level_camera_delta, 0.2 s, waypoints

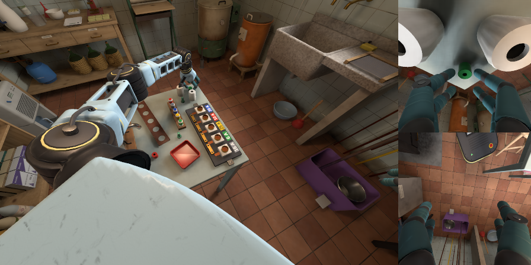R 455 294 20, 0 100 0, -54 0 84, 112, tips 19 -66 131, 19 66 131, -19 66 131, -19 -66 131. L -47 522 681, 14 94 31, -91 -1 42, 31, tips 19 24 131, 19 -24 132, -19 -24 131, -19 24 131. Base. Head 35 57. Camera 549, 0 84 54, 100 0 0

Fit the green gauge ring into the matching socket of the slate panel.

R500500500 L500500500500500500489t500494500i500506500m500506500r500495500
